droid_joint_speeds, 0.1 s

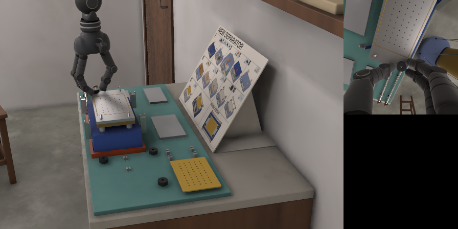R joints 131 9 -111 115 -60 31 -4, 578 118 135, -1 0 -100, -93 -36 1, 25, tips 0 -24 176, 15 23 178, -15 23 178. Torso joints 525. Base. Camera 577 -1286 650, 15 90 -41, 98 -18 -2

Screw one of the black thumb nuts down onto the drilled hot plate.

[0.16, -0.04, -0.17, 0.04, 0.30, 0.06, -1.72, 0.84, 0.000, 0.000, 0.000, 0.000, 0.000, 0.000, 0.000, 0.000, 0.000, 0.005, 0.000, 0.000, 0.00]
